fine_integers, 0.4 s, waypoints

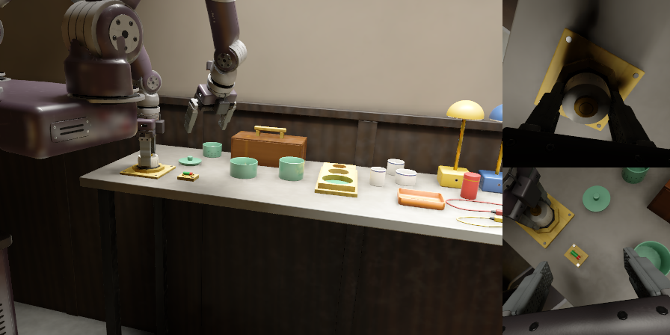R 468 -132 159, 26 47 -84, 88 -48 0, 94. L 447 53 40, 0 1 -100, 87 49 0, 58. Base. Camera -498 -764 379, 86 43 -28, 46 -89 4
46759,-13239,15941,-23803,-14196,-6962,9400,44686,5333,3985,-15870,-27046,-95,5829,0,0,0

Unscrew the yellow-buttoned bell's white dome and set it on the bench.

46754,-13222,15944,-23805,-14199,-6964,9400,44623,5322,4016,-2419,-31246,-48,4842,-4,17,1
